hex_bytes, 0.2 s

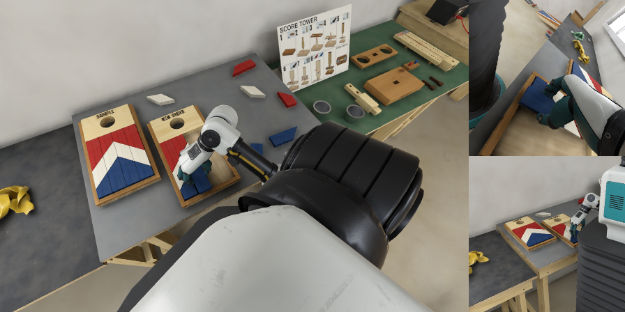R -115 618 279, 0 100 0, -88 0 -48, 40, tips 15 18 124, 24 73 125, 6 73 125, -10 43 56, -22 41 51. Base. Head -48 60. Camera 667, 0 87 49, 100 0 0

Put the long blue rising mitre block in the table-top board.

7C58268257437F5807BDF800800800800800800800800800800800800800800800800800800800800
